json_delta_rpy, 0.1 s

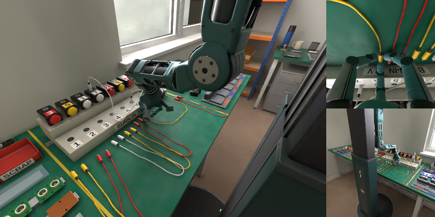R 356 -85 25, 28 -1 -96, 50 85 14, 19, tips 0 -18 152, 15 9 152, -16 9 152. Base. Camera -12 304 442, 48 -66 -58, -80 -60 2

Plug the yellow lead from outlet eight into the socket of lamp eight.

{"arm": {"position": {"x": 1.3, "y": -0.2, "z": -1.6}}}
